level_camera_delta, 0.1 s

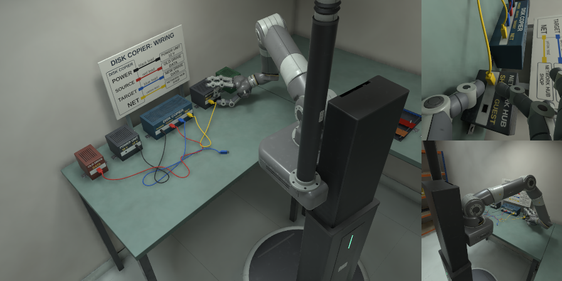R -57 1023 1450, -93 37 -9, -37 -92 8, 16, tips 0 -24 176, 30 98 174, 0 16 176, -30 98 174. Base. Camera 1082, -6 67 74, 100 9 0

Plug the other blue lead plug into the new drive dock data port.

R512473493501504497501t500502500i500517490m500503501r500519489 B500500500
